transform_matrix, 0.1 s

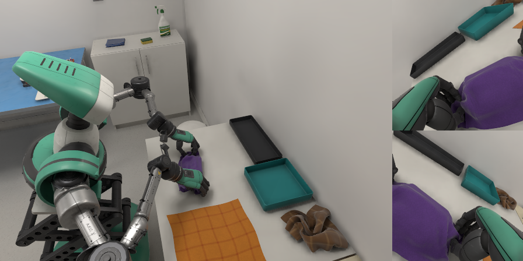R 493 -177 14, 4 8 -100, 99 -11 3, 17, tips 17 37 120, 21 67 124, 5 71 124, -13 72 122, -28 74 109. L 509 15 15, 4 -9 -99, -100 6 -4, 13, tips 16 -39 119, 21 -65 123, 4 -70 124, -13 -71 122, -28 -73 110. Base. Camera 391 -791 802, 15 77 -63, 97 -24 -5
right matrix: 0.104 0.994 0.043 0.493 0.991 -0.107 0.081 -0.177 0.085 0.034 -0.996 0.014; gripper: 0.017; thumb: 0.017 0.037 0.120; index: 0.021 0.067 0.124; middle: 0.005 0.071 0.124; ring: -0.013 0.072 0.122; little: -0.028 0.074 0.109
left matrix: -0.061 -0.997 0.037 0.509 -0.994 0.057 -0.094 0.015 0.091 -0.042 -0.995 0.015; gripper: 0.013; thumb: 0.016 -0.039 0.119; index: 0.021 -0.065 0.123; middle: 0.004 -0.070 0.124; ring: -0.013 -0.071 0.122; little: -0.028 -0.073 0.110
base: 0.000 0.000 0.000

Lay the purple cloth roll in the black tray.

right matrix: 0.104 0.994 0.040 0.490 0.991 -0.107 0.081 -0.177 0.085 0.031 -0.996 0.012; gripper: 0.000; thumb: 0.018 0.051 0.116; index: 0.021 0.056 0.121; middle: 0.004 0.064 0.123; ring: -0.013 0.066 0.122; little: -0.028 0.068 0.109
left matrix: -0.061 -0.997 0.036 0.507 -0.994 0.057 -0.093 0.016 0.090 -0.041 -0.995 0.015; gripper: 0.000; thumb: 0.018 -0.050 0.116; index: 0.021 -0.056 0.121; middle: 0.004 -0.063 0.123; ring: -0.013 -0.066 0.122; little: -0.028 -0.067 0.110
